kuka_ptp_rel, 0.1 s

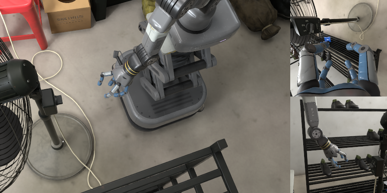R joints 65 42 130 20 -31 -134, 157 -394 833, 9 -62 -78, 69 60 -40, 60, tips 0 -40 123, 34 0 122, 0 34 122, -34 0 122. Torso joints 223. Camera 611 -615 2203, -26 23 -94, 37 92 13

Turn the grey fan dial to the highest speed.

PTP_REL {A1 -0.45, A2 4.22, A3 -2.23, A4 1.78, A5 -6.01, A6 1.18}
GRIP(69.6)
